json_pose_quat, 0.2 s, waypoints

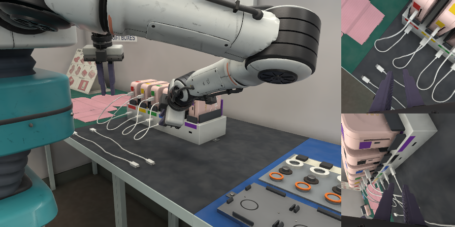R 478 14 91, 36 75 -56, -50 -35 -79, 19. L 419 247 157, 12 12 -98, 72 -70 0, 22. Base. Camera -84 -599 349, 67 69 -28, 72 -70 0
{"right": {"position": [0.478, 0.014, 0.091], "rotation": [0.470, -0.820, 0.325, -0.031], "gripper": 0.019}, "left": {"position": [0.419, 0.247, 0.157], "rotation": [0.033, -0.917, -0.388, -0.082], "gripper": 0.022}, "base": [0.000, 0.000, 0.000]}

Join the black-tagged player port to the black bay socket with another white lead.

{"right": {"position": [0.466, 0.007, 0.085], "rotation": [0.408, -0.831, 0.377, -0.019]}, "left": {"position": [0.402, 0.266, 0.141], "rotation": [0.039, -0.886, -0.455, -0.079]}, "base": [0.001, 0.000, 0.000]}
